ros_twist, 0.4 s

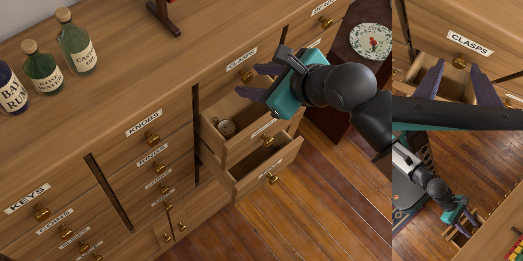R 38 834 1087, 0 69 -72, 96 21 20, 52. Camera -341 519 1785, 28 37 -89, 79 -61 -1

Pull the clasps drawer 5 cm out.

twist: {linear: {x: 0.001, y: 0.012, z: -0.002}, angular: {x: 0.02, y: 0.00, z: 0.00}}
gripper: {position: 0.017}
